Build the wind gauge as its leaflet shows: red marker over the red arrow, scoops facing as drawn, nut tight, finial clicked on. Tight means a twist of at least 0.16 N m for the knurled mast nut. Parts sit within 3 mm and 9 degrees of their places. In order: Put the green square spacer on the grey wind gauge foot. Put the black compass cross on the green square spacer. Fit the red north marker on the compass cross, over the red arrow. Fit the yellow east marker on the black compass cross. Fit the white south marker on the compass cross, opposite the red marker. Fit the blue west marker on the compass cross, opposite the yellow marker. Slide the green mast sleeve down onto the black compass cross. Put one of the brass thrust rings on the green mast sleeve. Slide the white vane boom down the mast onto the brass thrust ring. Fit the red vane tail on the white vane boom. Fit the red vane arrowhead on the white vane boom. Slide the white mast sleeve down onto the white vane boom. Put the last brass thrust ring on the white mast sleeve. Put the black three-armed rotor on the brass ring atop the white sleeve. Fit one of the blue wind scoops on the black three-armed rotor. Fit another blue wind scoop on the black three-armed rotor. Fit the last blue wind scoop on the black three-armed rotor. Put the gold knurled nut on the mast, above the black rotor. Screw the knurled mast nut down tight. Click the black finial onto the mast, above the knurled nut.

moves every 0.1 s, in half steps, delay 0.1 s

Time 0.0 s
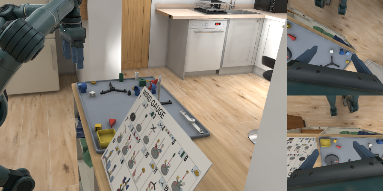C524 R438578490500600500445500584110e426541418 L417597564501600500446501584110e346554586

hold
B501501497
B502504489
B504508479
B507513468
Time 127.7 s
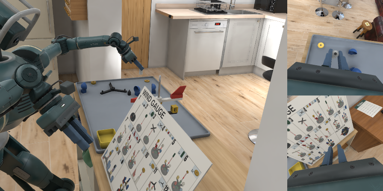C524 R467600398566574487481500402016e386588352 L502624618567573515522500402018e391597619

L522458395500512500500e545474487
L522460395500514500500
L523458392500514500500
L523460392498514501500
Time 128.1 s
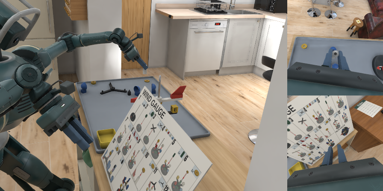C524 R467600398566574487481500402016e386588352 L507613592567573508511500401018e401592617

L522458395497514500500
L524458396499514498500e556468469
L524458394500514500500e557462463
L522460395500514500500e558462458
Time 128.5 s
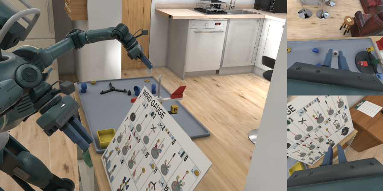C524 R467600398566574487481500402016e386588352 L511605572568573501502499400018e414586611

L521458396500514500500
L521458393499512498500
L522458395499512498500
L522460395500512500500
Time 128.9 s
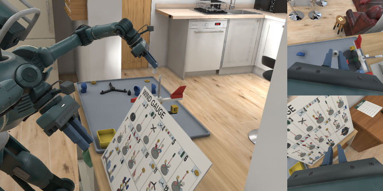C524 R467600398566574487481500402016e386588352 L517595545567574493491499400018e427578601

L522458395500512500500
L524458396500510500500e542462425
L521460400499508498500
L519464410500508497500
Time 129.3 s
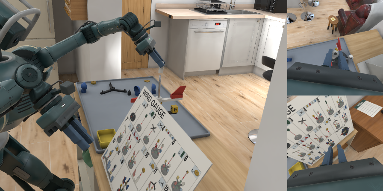C524 R467600398566574487481500402016e386589352 L522586522566574488483499401018e438571585

L512472432
L508482457500504500500
L505492479
hold
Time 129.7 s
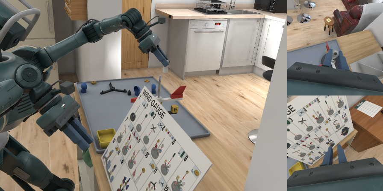C524 R467600398566574487481500402016e386589352 L524581509566574486479500402018e443566572

hold
hold
hold
L489500498
L480502497
